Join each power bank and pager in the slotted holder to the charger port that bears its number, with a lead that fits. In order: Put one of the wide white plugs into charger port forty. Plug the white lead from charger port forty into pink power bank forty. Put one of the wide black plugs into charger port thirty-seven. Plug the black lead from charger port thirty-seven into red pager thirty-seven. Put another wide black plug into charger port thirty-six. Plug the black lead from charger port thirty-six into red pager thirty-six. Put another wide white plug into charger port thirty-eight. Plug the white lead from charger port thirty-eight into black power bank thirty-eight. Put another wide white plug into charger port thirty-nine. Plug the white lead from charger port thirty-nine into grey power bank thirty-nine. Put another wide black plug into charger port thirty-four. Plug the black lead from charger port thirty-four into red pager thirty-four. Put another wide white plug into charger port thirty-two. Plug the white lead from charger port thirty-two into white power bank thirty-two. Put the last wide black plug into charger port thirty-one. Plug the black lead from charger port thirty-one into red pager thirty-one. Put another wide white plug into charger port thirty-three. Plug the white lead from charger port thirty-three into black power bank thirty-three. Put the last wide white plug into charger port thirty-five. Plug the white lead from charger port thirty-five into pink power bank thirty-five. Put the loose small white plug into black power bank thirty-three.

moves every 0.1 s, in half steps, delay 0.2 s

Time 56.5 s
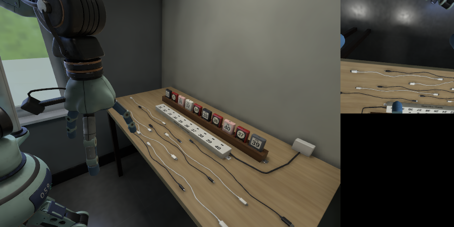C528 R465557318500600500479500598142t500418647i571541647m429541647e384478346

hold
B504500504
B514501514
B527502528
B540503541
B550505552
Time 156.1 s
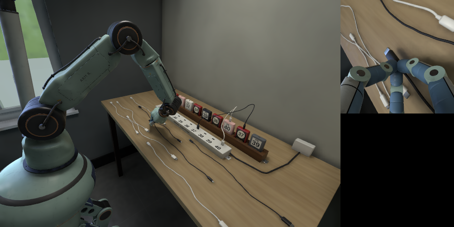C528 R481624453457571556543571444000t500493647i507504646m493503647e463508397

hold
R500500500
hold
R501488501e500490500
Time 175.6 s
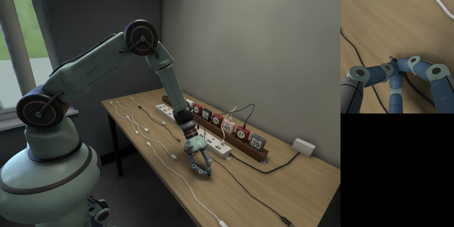C528 R545626363541571442460571558001t500495644i510503645m489503645e478506389

R500470500
Ri481494488
hold
hold
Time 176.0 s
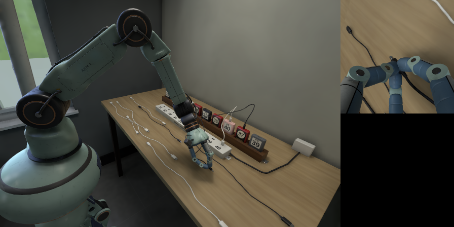C528 R545620363541571442460571558001t500495644i510503645m489503645e474502388

R496484513510510499500
R492466526523518497500
R490458533528522494500t500508495i480494488m520493488
R488460533530522496500
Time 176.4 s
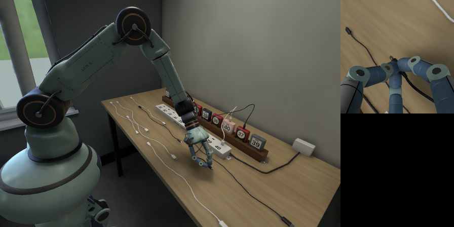C528 R544618365538573444463568564001t500496644i510503645m489503645e473501388

R489462531528522497500
R492462531530524496500
R490462533530524496500
R490464533528522497500
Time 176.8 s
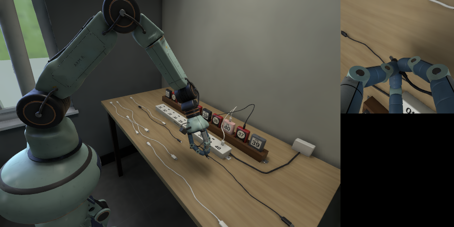C528 R542608373532584457480551584001t500496644i510503645m489503645e465491386

R493464533528522497500
R495464534530522496500
R497464537530522496500
R499466538527522496500t500507496i479495488m520494488
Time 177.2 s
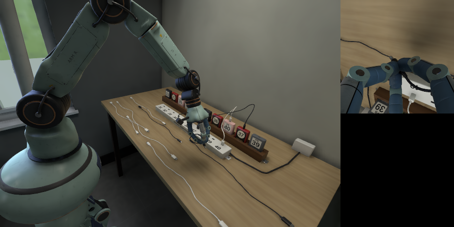C528 R540600381529591470497532595001t500496644i510503645m489503645e459485383

R503466542527522496500
R505468544528522497500
R507470547530522496500m521493487
R510470549530522496500t500506497i479494487
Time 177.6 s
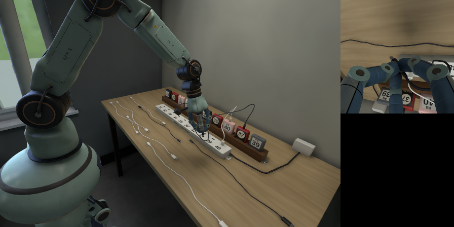C528 R540594389529594483512515598001t500496644i509503645m489503645e455483382

R512472551530522496500m521494487
R516472552530522496500
R516472552527522496500
R515474554527522496500
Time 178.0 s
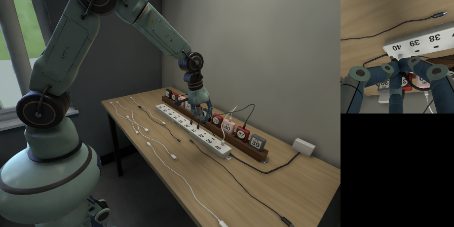C528 R542588400531595498528493596001t500496644i509503645m489503645e453481382

R515474554530522496500
R517476554530522496500i478495487
R522480558530522496500m521495487
R526488559528522494500
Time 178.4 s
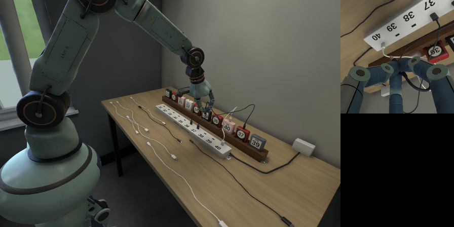C528 R547581414535592514545470584001t500496644i509504645m489503645e452481383

R533496563528522494500t500505497i479495487
R540506568528522494500
R549522570527522496500m522495487
R557534570527520496500
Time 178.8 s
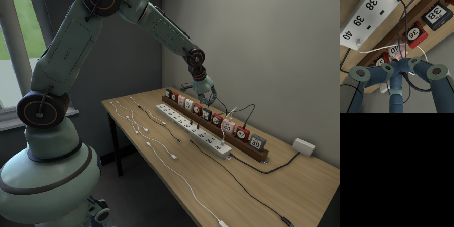C528 R553579426541588525555454569001t500496644i509504645m489504645e454482385

R561544572524516496500t500504498
R561552566518514496500
R556568555513510496500
R544574541508506497500
